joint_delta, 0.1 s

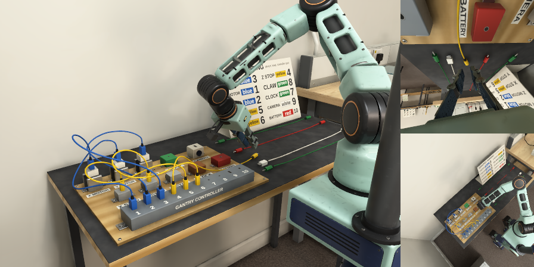R joints 32 54 65 123 -85 90 -28, 448 -49 69, 14 -64 -75, 95 29 -7, 21. Torso joints 306. Base. Camera -309 676 514, 76 -53 -37, -58 -82 -1

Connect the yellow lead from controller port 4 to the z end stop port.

R437518432556412530606500 T502 B500500500
